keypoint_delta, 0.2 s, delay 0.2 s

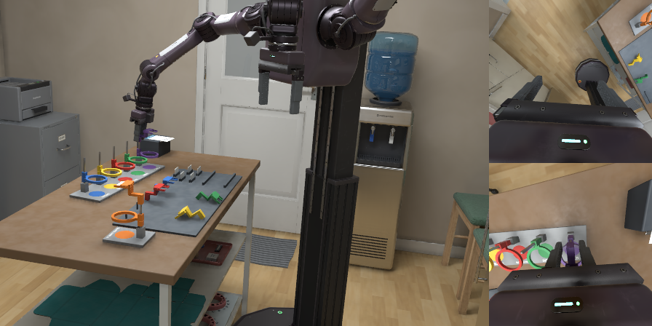R -405 529 2109, -16 99 6, 34 0 94, 32. L 88 202 1186, 0 100 0, -53 0 85, 110. Base. Camera 661, 1 28 96, 100 -5 0

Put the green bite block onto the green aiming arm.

R501468498 L500500500500500500500500500 B500500500
